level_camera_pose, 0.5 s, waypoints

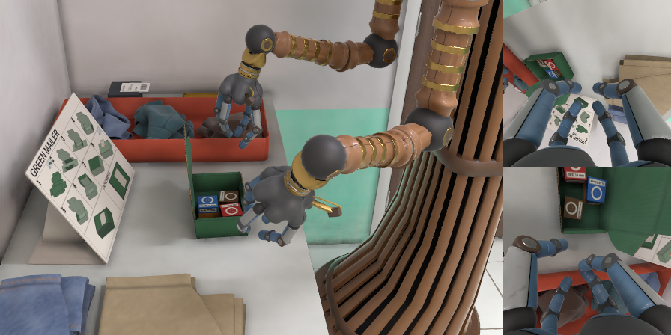R -55 815 1480, -32 94 -14, -79 -18 59, 43, tips 0 -60 179, 0 -8 168, -8 3 170, -60 0 179. L 29 779 1021, -39 83 40, 51 56 -65, 37, tips 0 29 179, 28 0 179, 0 -28 179, -28 0 179. Base. Camera 976, 1 53 85, 100 -2 0
R486704620468594486421482559043t500500500i500500500m500500500r500500500 L507695505461583540551556435037t500500500i500500500m500500500r500500500 B500500500

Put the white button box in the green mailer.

R477702670463593492425476561029i490508493m508488491r499500499 L507695505461583540551556435038
